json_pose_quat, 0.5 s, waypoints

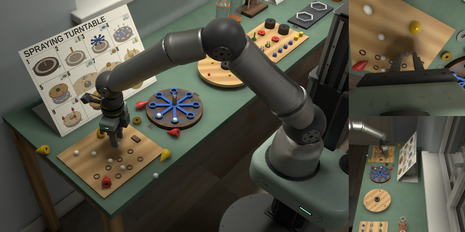R 363 -439 37, 0 0 -100, -89 -46 0, 31. Camera 882 282 978, -53 -49 -69, -68 73 1
{"arm": {"position": [0.363, -0.439, 0.037], "rotation": [0.000, 0.853, -0.521, 0.000], "gripper": 0.031}}

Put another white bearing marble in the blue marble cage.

{"arm": {"position": [0.363, -0.439, 0.025], "rotation": [0.000, 0.853, -0.522, 0.000]}}
